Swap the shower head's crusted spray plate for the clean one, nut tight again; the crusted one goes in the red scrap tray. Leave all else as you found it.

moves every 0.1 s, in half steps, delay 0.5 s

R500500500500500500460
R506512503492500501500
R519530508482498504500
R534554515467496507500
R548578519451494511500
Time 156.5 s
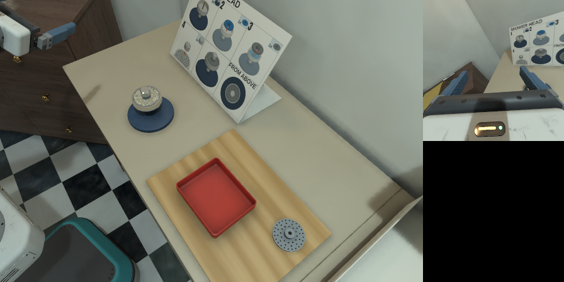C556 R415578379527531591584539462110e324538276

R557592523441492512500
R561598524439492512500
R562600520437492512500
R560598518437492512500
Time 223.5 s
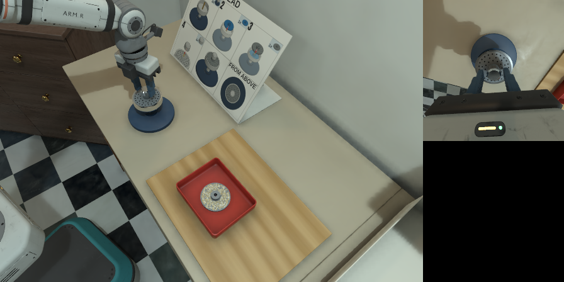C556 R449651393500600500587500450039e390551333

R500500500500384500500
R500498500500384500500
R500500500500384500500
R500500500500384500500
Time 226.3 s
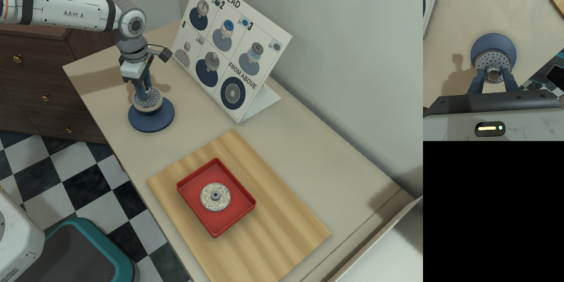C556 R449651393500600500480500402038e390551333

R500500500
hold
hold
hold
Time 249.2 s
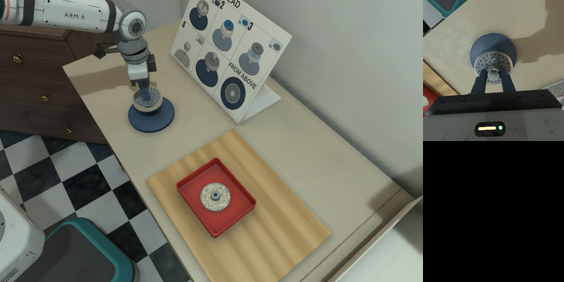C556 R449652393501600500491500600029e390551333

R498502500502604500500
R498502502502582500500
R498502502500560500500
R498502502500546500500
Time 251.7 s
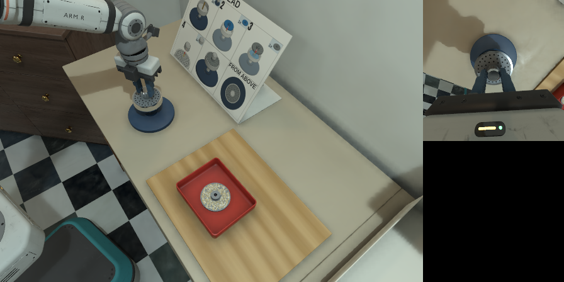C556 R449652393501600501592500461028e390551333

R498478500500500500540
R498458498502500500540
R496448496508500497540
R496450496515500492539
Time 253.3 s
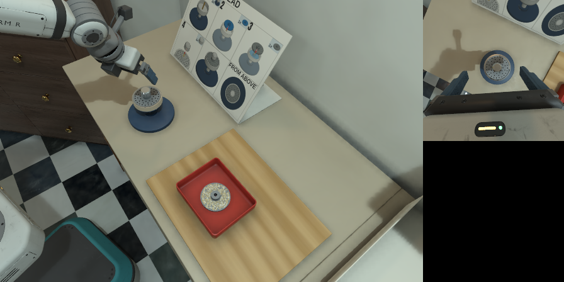C556 R445631391518588544592500461110e370537310

R496482498517500492500
hold
hold
hold
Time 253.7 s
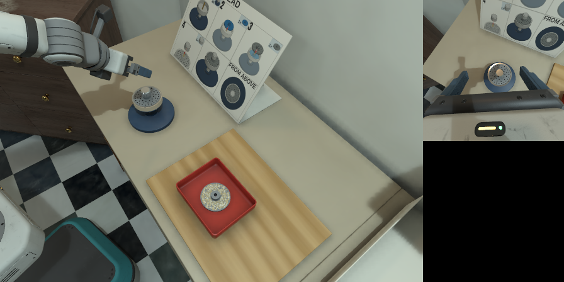C556 R443624390527572564592500460110e363535303

hold
hold
hold
hold
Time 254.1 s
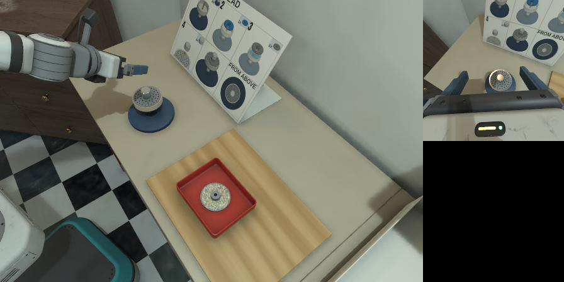C556 R442621389530564570592500460110e361534301

hold
hold
hold
hold
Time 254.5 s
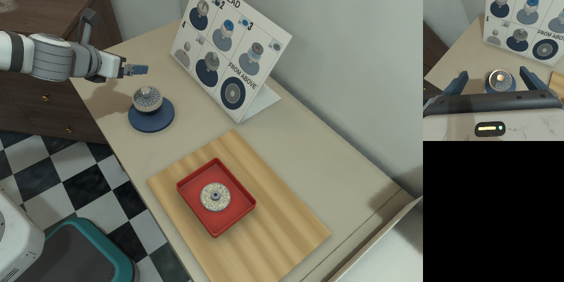C556 R442621389530564570592500461110e361534301

hold
hold
hold
hold
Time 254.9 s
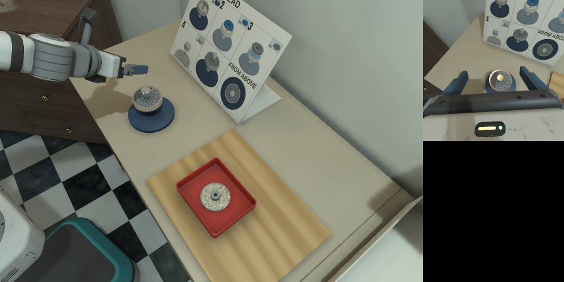C556 R442621389530564570592500461110e361534301

done
